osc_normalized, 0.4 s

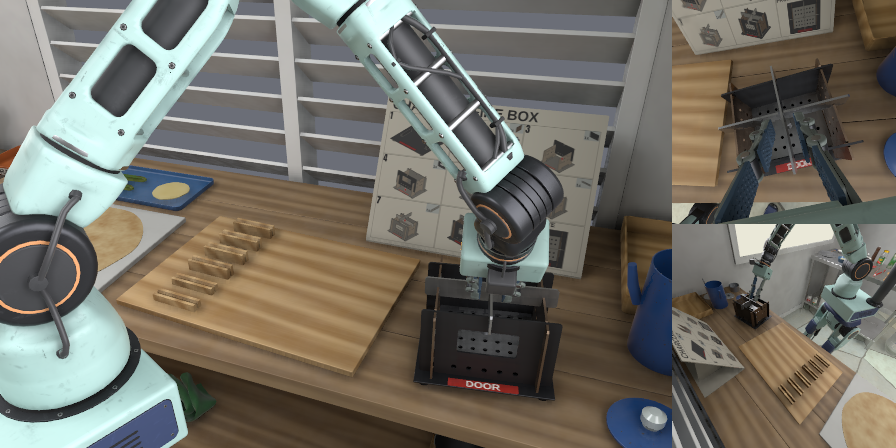R 536 -197 972, 48 32 -81, 55 -83 0, 30. Base. Camera -77 -544 1482, 58 63 -51, 72 -69 -4

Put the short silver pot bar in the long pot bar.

[-0.038, -0.027, 0.331, 0.000, 0.000, 0.000, 0.13, 0.000, 0.000, 0.000]
